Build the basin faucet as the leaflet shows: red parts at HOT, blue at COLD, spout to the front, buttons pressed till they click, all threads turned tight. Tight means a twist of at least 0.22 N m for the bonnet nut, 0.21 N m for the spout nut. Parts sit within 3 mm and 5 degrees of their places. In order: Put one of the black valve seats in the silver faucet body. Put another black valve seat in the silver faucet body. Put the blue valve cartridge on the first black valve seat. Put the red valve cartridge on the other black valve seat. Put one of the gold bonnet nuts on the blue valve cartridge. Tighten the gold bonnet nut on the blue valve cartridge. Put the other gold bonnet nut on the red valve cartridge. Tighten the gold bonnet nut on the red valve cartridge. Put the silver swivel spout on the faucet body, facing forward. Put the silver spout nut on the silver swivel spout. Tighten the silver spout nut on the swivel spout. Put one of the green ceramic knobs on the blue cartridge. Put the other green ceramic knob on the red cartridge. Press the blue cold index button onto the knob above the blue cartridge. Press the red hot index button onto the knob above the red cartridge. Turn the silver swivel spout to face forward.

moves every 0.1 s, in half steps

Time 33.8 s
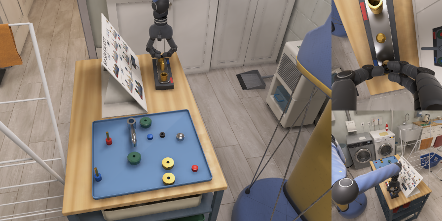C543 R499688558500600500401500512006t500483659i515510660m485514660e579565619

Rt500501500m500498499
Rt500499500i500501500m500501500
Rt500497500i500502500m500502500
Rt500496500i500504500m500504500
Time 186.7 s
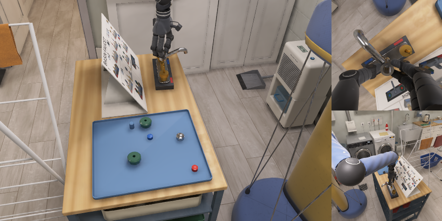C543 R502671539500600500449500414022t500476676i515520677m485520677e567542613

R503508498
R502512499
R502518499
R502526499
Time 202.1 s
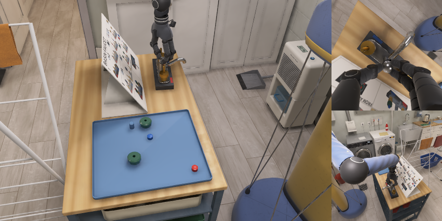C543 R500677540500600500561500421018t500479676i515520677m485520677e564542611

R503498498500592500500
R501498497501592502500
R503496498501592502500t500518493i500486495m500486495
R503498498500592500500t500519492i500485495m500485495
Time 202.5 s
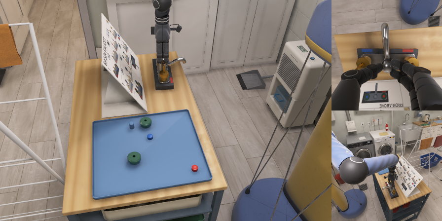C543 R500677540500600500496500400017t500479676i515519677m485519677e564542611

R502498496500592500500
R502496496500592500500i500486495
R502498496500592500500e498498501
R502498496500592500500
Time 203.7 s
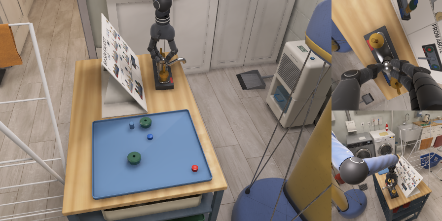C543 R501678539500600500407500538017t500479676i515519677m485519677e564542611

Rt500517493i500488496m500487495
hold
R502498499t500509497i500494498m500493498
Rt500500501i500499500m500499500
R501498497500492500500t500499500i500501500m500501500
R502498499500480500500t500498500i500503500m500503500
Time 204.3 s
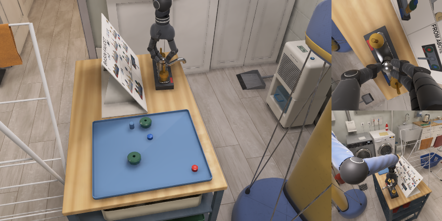C543 R501678539500600500407500537020t500477677i515520678m485520678e564542611

R503498498500458500500t500497499i500504500m500504500
R504498500500430500500t500497500i500504500m500504500
R503496501500412500500t500497500
R501496502500408500500t500498500i500502500m500502500
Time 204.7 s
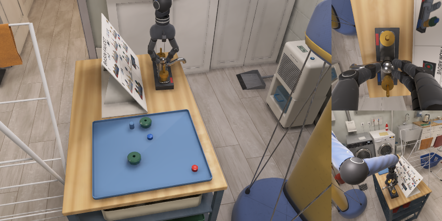C543 R501678539500600500401500488028t500474676i515524678m485525678e564543611

R503496501500408500500t500498500i500502500m500502500
R503498501500406500500i500502500e498494501
R502498499500406500500
R499496498500408500500
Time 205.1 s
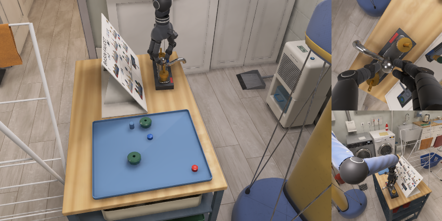C543 R501678539500600500433500426032t500472676i515526678m485527678e564542611

R500496500500406500500
R500496500500406500500
R502496499500406500500
R502496499500408500500e498496501
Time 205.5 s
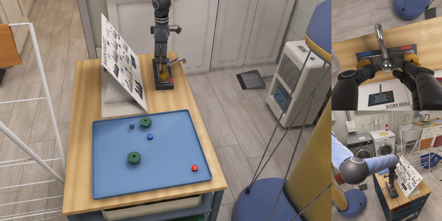C543 R500678539500600500498500400032t500472676i515526678m485527678e564543611

R500496500501408502500
R499496498501408502500
R502498496500408500500
R502498496500406500500
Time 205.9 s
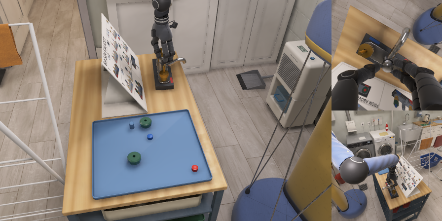C543 R500678539500600500564500423032t500472676i515526678m485527678e564542611

R501496497500408500500e495494498
R501496497500408500500
R501496497500408500500
R503498498500408500500
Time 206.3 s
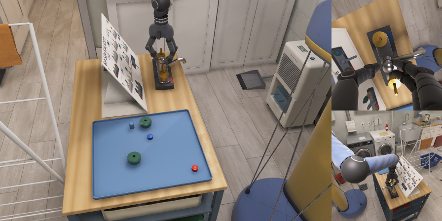C543 R499678539500600500599500483032t500472676i515526678m485527678e563541610

R502498496500406500500
R502496496500408500500
R502496496500408500500e495494498
R505496497500406500500
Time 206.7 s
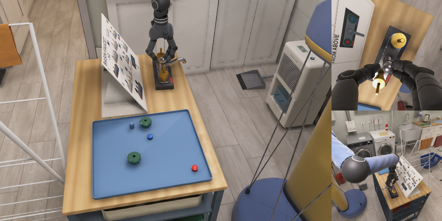C543 R500678539501600500586500552032t500472676i515526678m485527678e562541610

R505496497500408500500
R506498499500408500500
R503496498500408500500
R503496498500406500500e498496501
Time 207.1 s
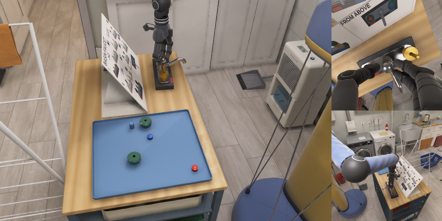C543 R500678538500600500531500595032t500472676i515526678m485527678e562541610

R503496498500408500500
R503496498500408500500
R506498499500410500500
R504496500500436500500
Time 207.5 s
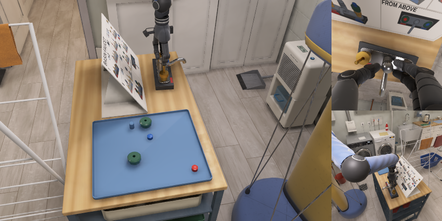C543 R500678538500600500462500592032t500472676i515526678m485527678e562541610

R504496500500474500500
R503498498
hold
Rt500501500i500499500m500499500
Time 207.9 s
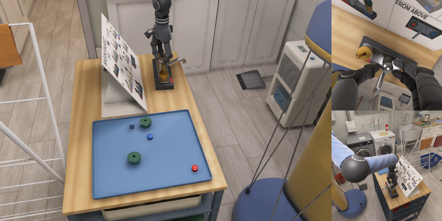C543 R500678538500600500451500587032t500472676i515526678m485527678e563541610

Rt500505500i500496500m500496500
hold
R503496498500502500500t500505500i500496500m500496500
R503496498500504500500t500504500i500496500m500496500
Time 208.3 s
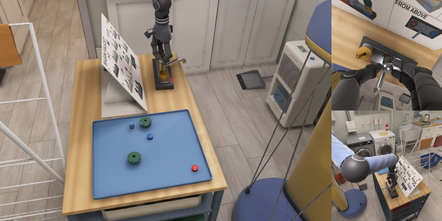C543 R500678538500600500452500588024t500477676i515523678m485523678e563541610

R502496499500512500500i500496500m500495500
R502496499500524500500t500506498i500497499m500496499
R502498499500548500500t500515494i500491497m500489496e497498499
R501498497501576502500t500522490i500486494m500484493
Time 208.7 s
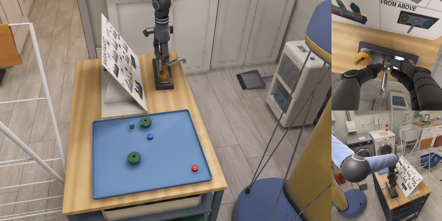C543 R500678538501600500479500598019t500479676i515520677m485521678e562541610

R501496497501590502500t500516493i500489496m500488495
R500496500500592500500t500517493i500489496m500487495
R500496500498592501500t500519492i500487495m500485494e498496501
R502496499501592502500
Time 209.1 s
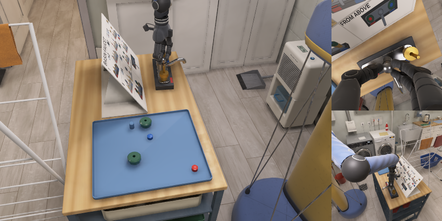C543 R500678538500600500547500588018t500480676i515520677m485521677e562541610

R502496499501592502500
R502496499500592500500
R502496499500592500500
R503496501500594500500
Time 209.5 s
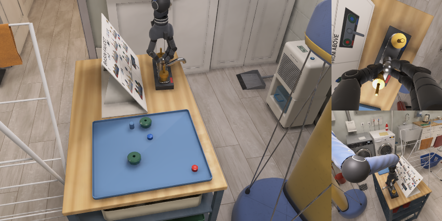C543 R499678539501600500593499535018t500480676i515520677m485521677e562541610

R503494501501592502500
R503496498501592502500e501500502
R503496498500594500500
R503496498498592501500
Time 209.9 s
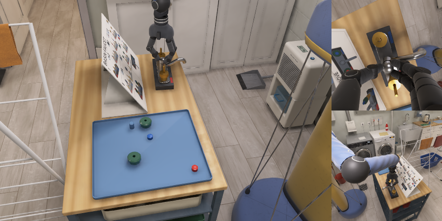C543 R499678539501600500594500466017t500480676i515520677m485521677e563542610

R503496498501592502500
R503496498500592500500e498496501
R503496498500592500500
R502496496500592500500
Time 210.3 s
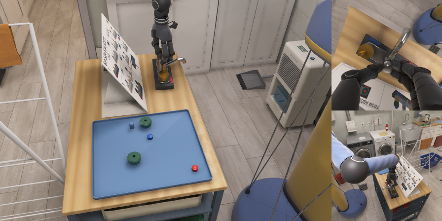C543 R500678540500600500549500413017t500480676i515519677m485521677e563542610

R502496496501592502500
R502496496501594502500
R502496496498592501500
R502496496498592501500
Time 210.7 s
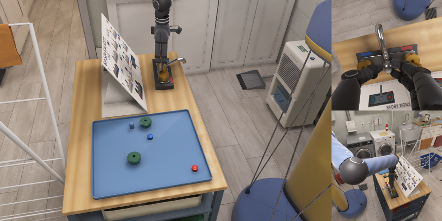C543 R500678540500600500481500402017t500480676i515519677m485521677e564543611

R502496496500592500500e497500499
R502496495500592500500
R502496495501592502500
R502494495501592502500t500520491i500487495
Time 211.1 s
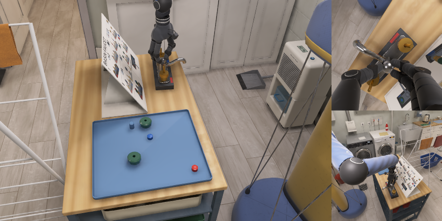C543 R501678539500600500421500438017t500480676i515519677m485520677e564543611

R502496495500594500500e494498497
R500496496500592500500
R500494496500592500500
R500496496501592502500
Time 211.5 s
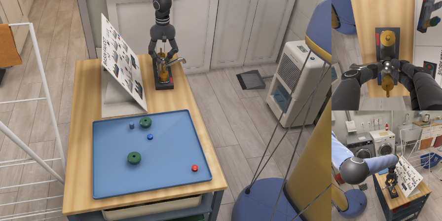C543 R501678539500600500400500505017t500480676i515519677m485520677e564543611

R500496496501588502500
R501494497498556501500
R501496497498520501500
hold
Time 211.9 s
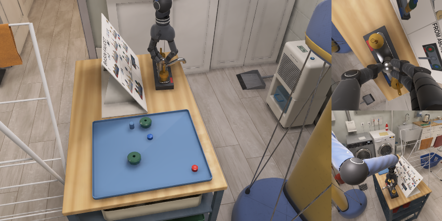C543 R501678539500600500408500538017t500480676i515519677m485521677e564543611

hold
Rt500512495i500492497m500491497
R501494497500496500500t500501500i500499500m500499500
R501494497500484500500t500499500i500501500m500501500
R502496499500470500500t500498500i500503500m500503500
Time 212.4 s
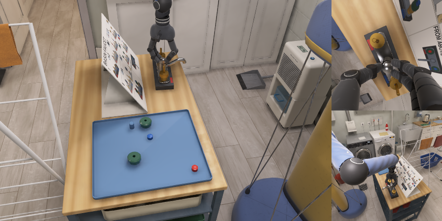C543 R501678539500600500406500534021t500478676i515520677m485522677e564543611

R503496501500444500500t500497500i500504500m500504500e497494499
R503496501500420500500
R503496501500408500500t500498499m500501500
R504498502500408500500
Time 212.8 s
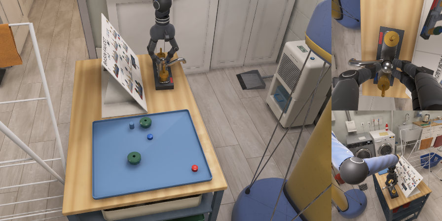C543 R501678539500600500404500471027t500474676i515524677m485525677e564543611

R501498502500406500500t500498500i500501500
R500496500500406500500i500502500m500501500
R502496499501406502500t500498501i500502501e497496499
R502498499501406502500i500502501m500502501
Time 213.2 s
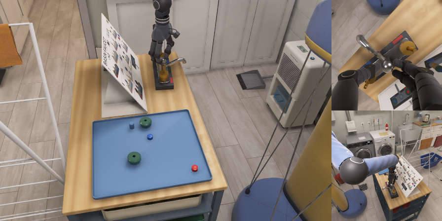C543 R500678539500600500447500415030t500473676i515526678m485526677e564542611

R499496498500408500500
R502496499502408499500
R500496500500406500500
R502498499500408500500
